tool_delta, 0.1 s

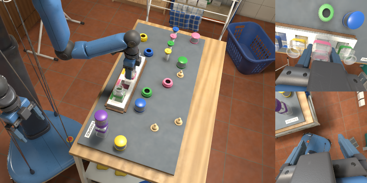R -332 869 465, 30 95 -13, -39 0 -92, 94. L 36 968 846, 2 100 -1, -32 0 -95, 50. Base. Camera 1950, 6 80 60, 100 -7 0

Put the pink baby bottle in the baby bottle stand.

R500500500 L477507508499498498491 B500500500
